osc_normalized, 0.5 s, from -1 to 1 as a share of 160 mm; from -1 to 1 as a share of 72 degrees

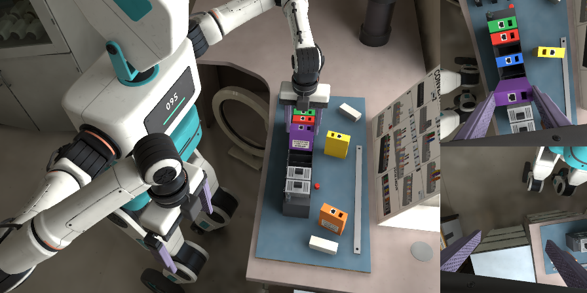R 360 -275 413, 0 0 -100, 0 100 0, 128. L 401 237 203, 0 0 -100, 96 27 0, 69. Base. Camera 658 -513 1138, -38 50 -78, 87 48 -11

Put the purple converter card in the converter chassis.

[0.000, 0.000, 0.000, 0.000, 0.000, 0.000, -1.00, 0.005, 0.014, -0.077, 0.000, 0.001, 0.029, 0.12, 0.000, 0.000, 0.000]
